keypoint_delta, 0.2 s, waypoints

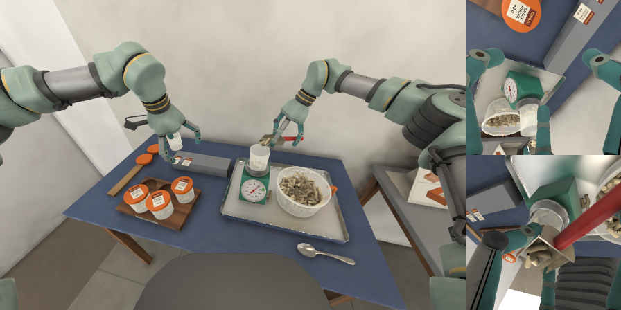R 172 335 506, -37 93 4, 39 19 -90, 89, tips 0 -11 147, 68 41 144, -54 42 145. L -171 300 404, 6 96 26, -71 -14 69, 97, tips 0 56 147, 49 -28 147, -49 -28 147. Base. Head 0 40. Camera 1368, 0 65 76, 100 0 0

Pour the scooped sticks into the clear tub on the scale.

R418474474621518526632497561t500522486i498490502m505479502 L499500499497499503504500498t500501500i501500500m500500500 B500500500 E500500
